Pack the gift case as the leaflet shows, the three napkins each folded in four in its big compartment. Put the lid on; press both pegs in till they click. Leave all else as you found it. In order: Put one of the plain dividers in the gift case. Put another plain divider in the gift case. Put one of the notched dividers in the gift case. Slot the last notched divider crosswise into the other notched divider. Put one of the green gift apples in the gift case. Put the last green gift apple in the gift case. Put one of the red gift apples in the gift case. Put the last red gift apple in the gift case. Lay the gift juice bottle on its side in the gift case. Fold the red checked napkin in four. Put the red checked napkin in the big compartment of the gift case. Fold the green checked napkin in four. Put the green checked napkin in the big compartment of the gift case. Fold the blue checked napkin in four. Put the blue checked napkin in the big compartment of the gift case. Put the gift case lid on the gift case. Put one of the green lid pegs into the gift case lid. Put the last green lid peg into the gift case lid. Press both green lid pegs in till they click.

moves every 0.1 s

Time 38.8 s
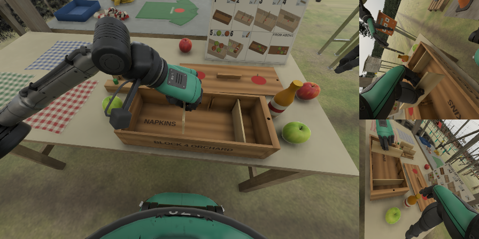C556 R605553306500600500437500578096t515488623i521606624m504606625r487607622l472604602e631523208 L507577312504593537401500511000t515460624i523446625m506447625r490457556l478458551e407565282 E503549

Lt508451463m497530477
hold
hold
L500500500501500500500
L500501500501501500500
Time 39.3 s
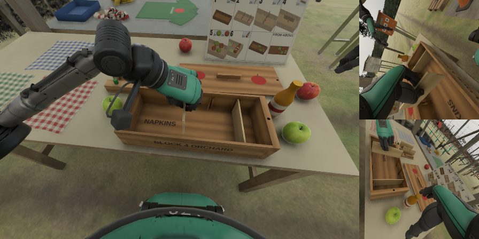C556 R605553306500600500437500578096t515488623i521606624m504606625r487607622l472604602e631523208 L507578312504593538401499511000t515460624i523447625m506447625r490457556l478458551e407565282 E503549

L500502499502502500500
L500503499502503501500
L500504499
L500504500501502500500
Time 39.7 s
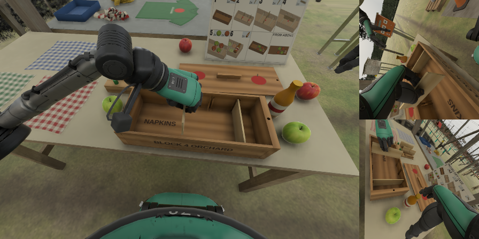C556 R605553306500600500437500578096t515488623i521606624m504606625r487607622l472604602e631523208 L507579312504592539401498514000t515460624i523447625m506447625r490457556l478458551e407565281 E503549

L500505500
L500506500e497499498
L500506500
L500505500
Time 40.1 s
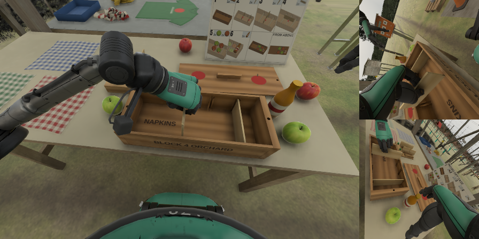C556 R605553306500600500437500578096t515488623i521606624m504606625r487607622l472604602e631523208 L507581312505592540401499515000t515460624i523447625m506447625r490457556l478458551e406565280 E503549

L500506499
L500506499
L500506500
L500505500t508451464m497530476
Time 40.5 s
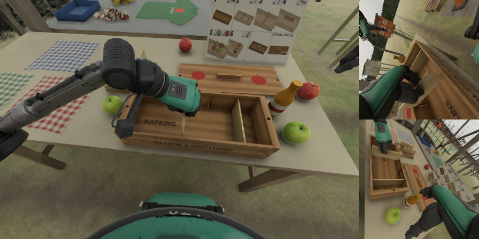C556 R605553306500600500437500578096t515488623i521606624m504606625r487607622l472604602e631523208 L507584312505592540401499515000t515460624i523447625m506447625r490457556l478458551e405566280 E503549

L500505500
L500505500
L500506500
L500505499
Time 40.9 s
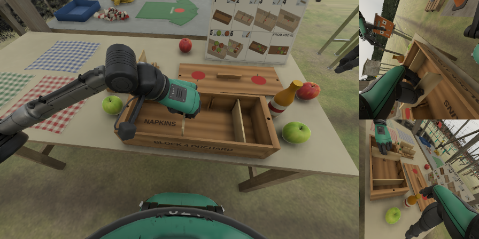C556 R605553306500600500437500578096t515488623i521606624m504606625r487607622l472604602e631523208 L507586312505592540401499515000t515460624i523447625m506447625r490457556l478458551e405567279 E503549

L500504499
hold
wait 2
L500500500
L500502500
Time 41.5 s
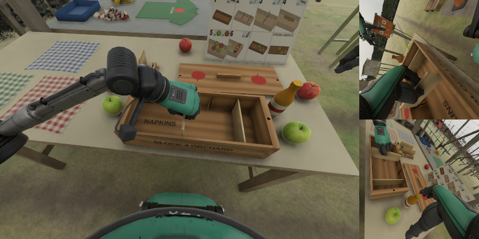C556 R605553306500600500437500578096t515488623i521606624m504606625r487607622l472604602e631523208 L507587312505592540401499515000t515460624i523447625m506447625r490457556l478458551e405567278 E503549

L500504500
L500505500
L500505500
L500505500
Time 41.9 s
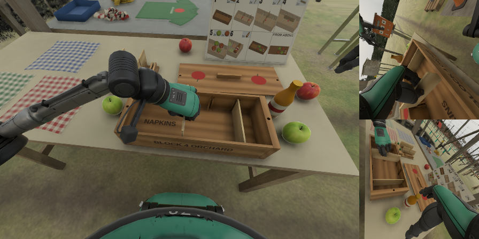C556 R605553306500600500437500578096t515488623i521606624m504606625r487607622l472604602e631523208 L507589312505592540401499515000t515460624i523447625m506447625r490457556l478458551e405568278 E503549

L500506500
L500506500
L500506499
L500505500t508451465
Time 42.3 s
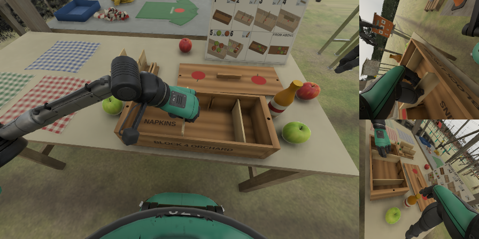C556 R605553306500600500437500578096t515488623i521606624m504606625r487607622l472604602e631523208 L507591312505592540401499515000t515460624i523447625m506447625r490457556l478458551e405569277 E503549

L500506500
L500506500
L500506499
L500505500
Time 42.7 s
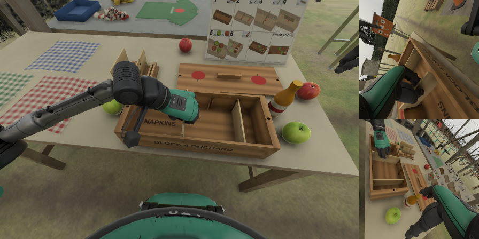C556 R605553306500600500437500578096t515488623i521606624m504606625r487607622l472604602e631523208 L507594312505592540401499515000t515460624i523447625m506447625r490457556l478458551e404570276 E503549

L500505500
L500505500
L500506500
L500506500t507452465m497531475
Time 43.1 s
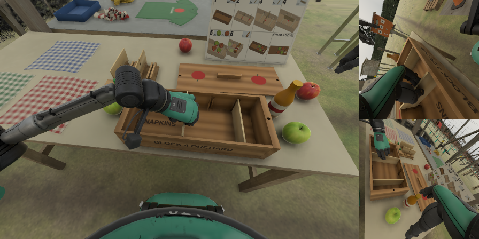C556 R605553306500600500437500578096t515488623i521606624m504606625r487607622l472604602e631523208 L507596312505592540401498515000t515460624i523447625m506447625r490457556l478458551e404570275 E503549

L500506500
L500505499
L500506499
L500506499
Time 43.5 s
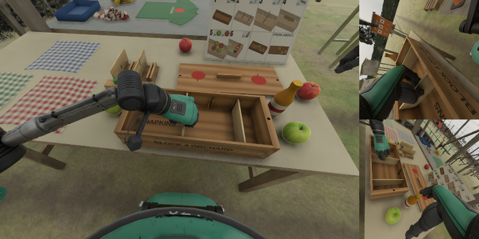C556 R605553306500600500437500578096t515488623i521606624m504606625r487607622l472604602e631523208 L507599312505592540401498515000t515460624i523447625m506448625r490457556l478458551e404571274 E503549

L500506500
L500505500
L500505500
L500504500
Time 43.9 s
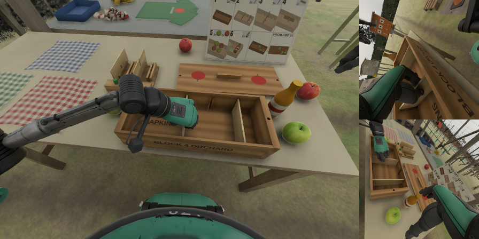C556 R605553306500600500437500578096t515488623i521606624m504606625r487607622l472604602e631523208 L507601312505592540401499515000t515460624i523447625m506448625r490457556l478458551e404572273 E503549

L500503500
hold
hold
L500500500
hold
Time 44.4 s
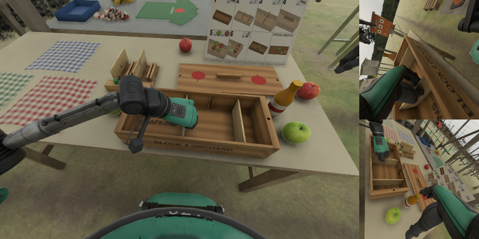C556 R605553306500600500437500578096t515488623i521606624m504606625r487607622l472604602e631523208 L507601312505592540401499515000t514460624i523447625m506448625r490457556l478458551e404572273 E503549

hold
hold
L500500500
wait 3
Lt504463480i496520490m498524484
L500501500t501488496i499506498m499508496
L500502500t500501500i500499500m500499500
Lt500501500
Li500498500m500499500
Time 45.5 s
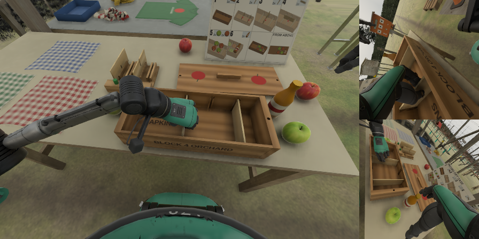C556 R605553306500600500437500578096t515488623i521606624m504606625r487607622l472604602e631523208 L507602312505592540401499515002t514463624i523445625m506446625r490457556l478458551e404572273 E503549

hold
Lt500502499i500497499m500497499
L500500500
Li500499500
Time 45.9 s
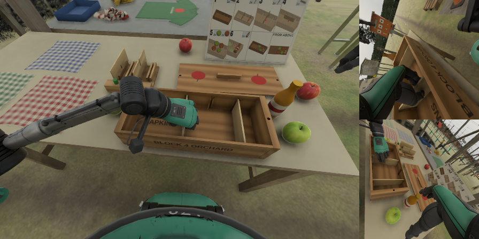C556 R605553306500600500437500578096t515488623i521606624m504606625r487607622l472604602e631523208 L507602312505592540401498515006t514464624i523442624m506443624r490457556l478458551e404572273 E503549

Lm500498501r500502502l500501501
Lt501503501i500497501m500496501r500501504l501502505
L500499500r500503505l500501504
Lt501504501i501495500m500495500r500501506l501502504
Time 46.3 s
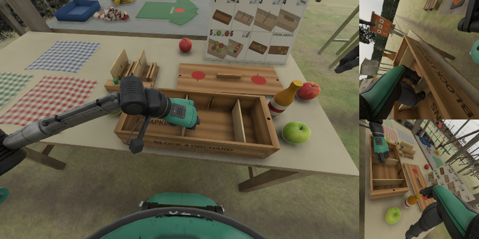C556 R605553306500600500437500578096t515488623i521606624m504606625r487607622l472604602e631523208 L507602312505592540401498515013t515467624i523439625m506439625r490460561l478460555e404572273 E503549

Lt500503500l501502503
L500499500r500499503l501501503
Lr500500502
Lt500502500i500499500m500499500r500500502
Ll500500501
Ll500500501
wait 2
